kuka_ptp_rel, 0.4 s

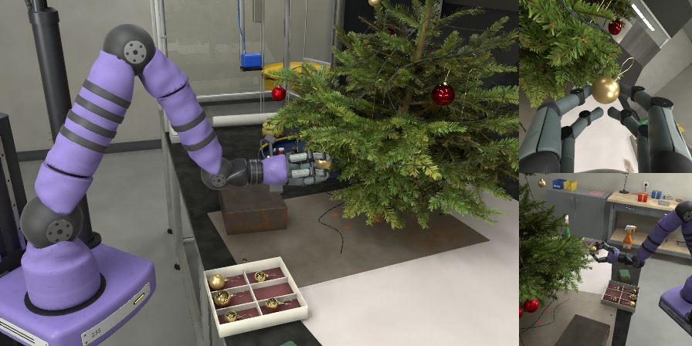R joints -66 26 -9 131 20 -65 46, 448 463 314, 78 63 -3, 50 -59 64, 35, tips 18 -25 147, 18 26 147, -18 10 143, -18 -11 143. Torso joints 547. Camera 834 -524 767, -45 80 -40, 87 49 0

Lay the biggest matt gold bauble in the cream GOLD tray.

PTP_REL {A1 5.22, A2 -14.17, A3 -0.69, A4 10.33, A5 -9.62, A6 17.57, A7 3.17}
GRIP(20.1)
